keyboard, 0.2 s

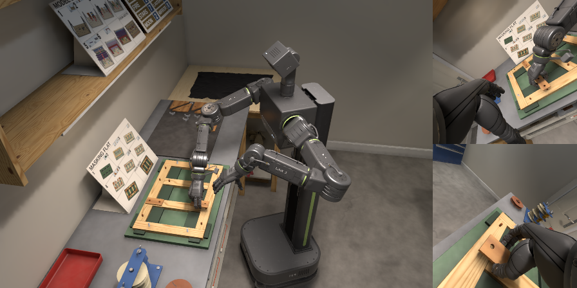R -114 1170 1112, -1 100 0, -20 0 -98, 33, tips 13 15 104, 20 61 105, 5 61 105, -9 36 47, -18 35 43. L 17 959 988, 0 100 0, 100 0 -2, 81, tips 13 10 103, 18 -89 104, 3 -90 105, -11 -90 102, -24 -88 86. Base. Camera 1243, -2 60 80, 100 3 0

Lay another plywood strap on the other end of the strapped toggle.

R> d2 f4 x15
